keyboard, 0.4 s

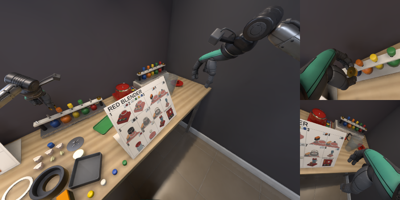R 218 204 387, -1 100 -1, -26 1 97, 63, tips 15 7 125, 24 85 125, 6 85 125, -10 40 66, -22 39 59. L -547 378 410, 1 100 1, 80 0 -60, 23, tips 15 -27 124, 23 -66 125, 6 -65 125, -10 -42 56, -22 -41 51. Base. Head 0 36. Camera 571, 0 63 78, 100 0 0

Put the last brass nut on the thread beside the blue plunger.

L> a58 f21 s18 q16 x15
